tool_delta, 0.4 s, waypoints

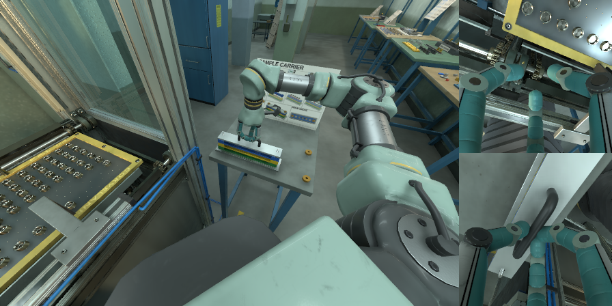R 81 414 468, 2 100 4, -43 5 -90, 6, tips 0 -16 146, 6 6 143, -5 6 143. L -565 307 -2, 0 100 0, -47 0 88, 32, tips 0 24 147, 21 -12 147, -20 -12 147. Base. Head -27 47. Camera 532, 0 73 68, 100 0 0

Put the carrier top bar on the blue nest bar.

R500500500500501500505t500497500i503501500m497501500 L500500500500500500499i500500500m501501499 B500500500
